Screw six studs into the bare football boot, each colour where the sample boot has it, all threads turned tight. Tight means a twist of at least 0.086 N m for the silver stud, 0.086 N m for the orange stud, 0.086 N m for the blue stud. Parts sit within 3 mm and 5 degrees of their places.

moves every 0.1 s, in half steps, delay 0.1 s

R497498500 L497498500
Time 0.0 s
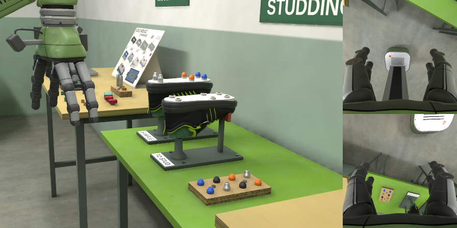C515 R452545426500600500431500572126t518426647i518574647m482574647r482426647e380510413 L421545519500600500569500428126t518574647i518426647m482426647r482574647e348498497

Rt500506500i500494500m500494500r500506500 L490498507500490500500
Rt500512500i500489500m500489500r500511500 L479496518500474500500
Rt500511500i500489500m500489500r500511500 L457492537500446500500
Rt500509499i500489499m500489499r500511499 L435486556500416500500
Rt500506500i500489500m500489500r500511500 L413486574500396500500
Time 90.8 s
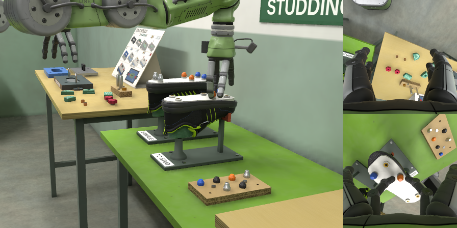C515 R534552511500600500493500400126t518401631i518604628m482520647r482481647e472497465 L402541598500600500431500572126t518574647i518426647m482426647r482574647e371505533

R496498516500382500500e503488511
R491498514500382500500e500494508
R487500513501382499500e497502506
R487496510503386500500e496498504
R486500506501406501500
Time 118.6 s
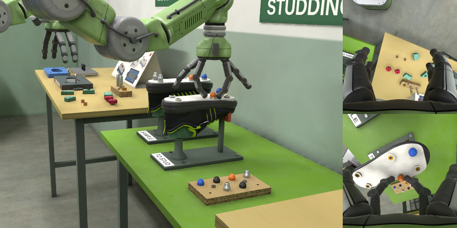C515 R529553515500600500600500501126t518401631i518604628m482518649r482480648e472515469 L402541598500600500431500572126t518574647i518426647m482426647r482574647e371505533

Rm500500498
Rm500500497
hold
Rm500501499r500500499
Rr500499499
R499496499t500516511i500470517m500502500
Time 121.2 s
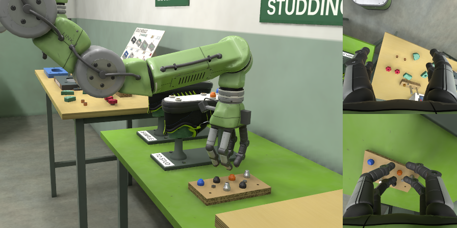C515 R535589472500600500566500575022t518482646i518520646m482518646r482482646e464531444 L402541598500600500431500572126t518574647i518426647m482426647r482574647e371505533

hold
hold
hold
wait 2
R499498501
hold
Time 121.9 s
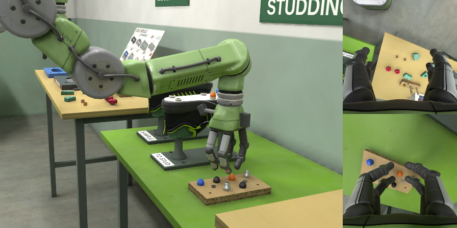C515 R535589472500600500566500575023t518480647i518519646m482519646r482481647e463531445 L402541598500600500431500572126t518574647i518426647m482426647r482574647e371505533

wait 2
R499500499
R497504500
R497510500
R496514499
R497514497
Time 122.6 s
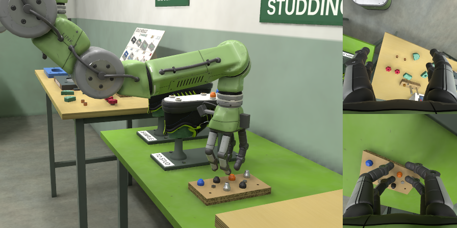C515 R535591473500600500566500575023t518480647i518519646m482520646r482481647e463531445 L402541598500600500431500572126t518574647i518426647m482426647r482574647e371505533

R497514497
R499510499
R499508499
hold
hold
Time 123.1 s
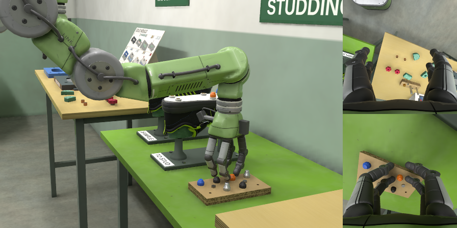C515 R535594473500600500566500575023t518480647i518519646m482520646r482481647e463531445 L402541598500600500431500572126t518574647i518426647m482426647r482574647e371505533

hold
Rt500505500i500495500m500495500r500505500
hold
Rt500505500i500495500r500505500
Rt500505500i500495500m500495500r500505500
Rt500505500i500495500m500495500r500505500
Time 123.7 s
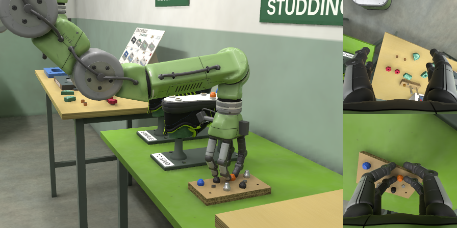C515 R535594473500600500566500575013t518486647i518514647m482515647r482485647e463531444 L402541598500600500431500572126t518574647i518426647m482426647r482574647e371505533

Rt500505500i500495500m500500499r500501500
Rt500505500i500495500m500501499r500500499
Rt500505500i500495500r500500499
Rt500505500i500495500
Rt500501499i500497499m500496499r500505499
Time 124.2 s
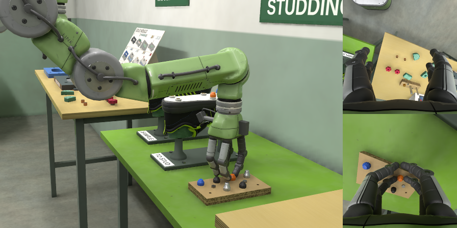C515 R535594473500600500566500575000t518493647i518508647m482516646r482486647e463532444 L402541598500600500431500572126t518574647i518426647m482426647r482574647e371505533

R499492499t500504497i500492496m500491497r500510497
R499480499t500502498i500496497m500495498r500506498
R499458499501496499500
R499434499501492499500t500502499
R494416497500476500500
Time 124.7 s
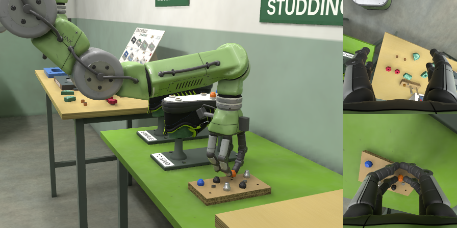C515 R535588472501600500564499577000t518494646i518507646m482515646r482488646e463531444 L402541598500600500431500572126t518574647i518426647m482426647r482574647e371505533

R493404496499448501500m500495499
R492402497499420501500
R492400500499400501500
R490402507500388503500
R491406517500384503500
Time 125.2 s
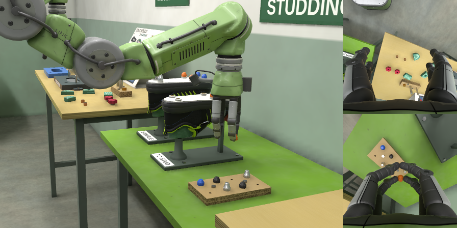C515 R534564472501600500509500600000t518494646i518507646m482515646r482488646e464522445 L402541598500600500431500572126t518574647i518426647m482426647r482574647e371505533

R490414532499382501500
R490424547500382500500
R488440559500384500500
R488458573500384500500
R490476583500384500500
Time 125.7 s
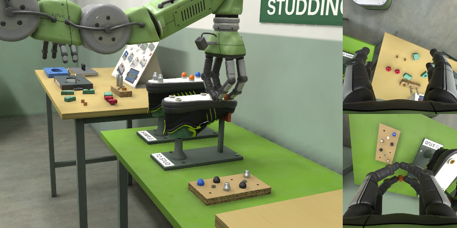C515 R531546483500600500419500559000t518494646i518507646m482515646r482488646e466506451 L402541598500600500431500572126t518574647i518426647m482426647r482574647e371505533

R490488589500384500500
R490496595500384500500
R490498598501384499500
R490500598503388500500
R490504592503392500500
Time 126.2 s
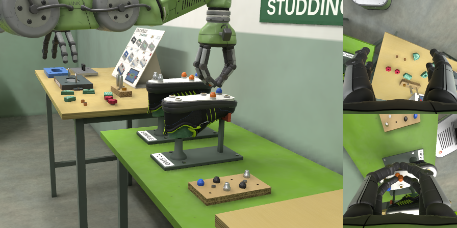C515 R529544508500600499408499461000t518494646i518507646m482515646r482488646e469497464 L402541598500600500431500572126t518574647i518426647m482426647r482574647e371505533

R491510573501410499500e508468542 Le503502503
R494516545501438499500
R497516520503466500500
R499510504503486500500
hold
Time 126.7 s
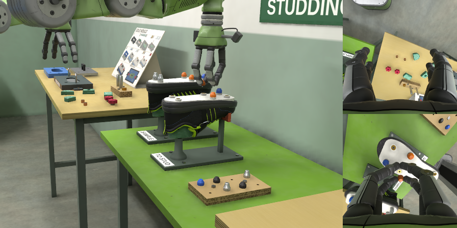C515 R527547522499600499446499416000t518494646i518507646m482515646r482488646e470493471 L402541598500600500431500572126t518574647i518426647m482426647r482574647e371506533

hold
hold
hold
R500502497501500499500
R501506496
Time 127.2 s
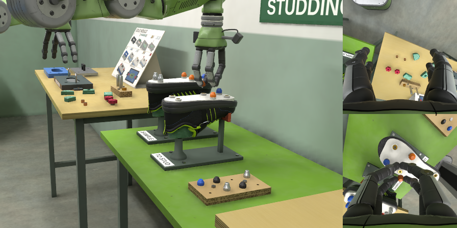C515 R528547522500600500446500416000t518494646i518507646m482515646r482488646e470493470 L402541598500600500431500572126t518574647i518426647m482426647r482574647e371506533

R503508494
R504512496
R503514497
R500514497
R500512497
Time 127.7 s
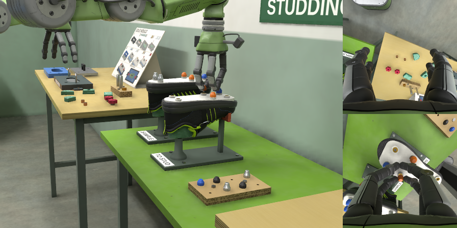C515 R529550521500600500446500416000t518494646i518507646m482515646r482488646e470495470 L402541598500600500431500572126t518574647i518426647m482426647r482574647e371506533

R499508496
hold
R499502499
R499502499
hold
R497502497500504500500
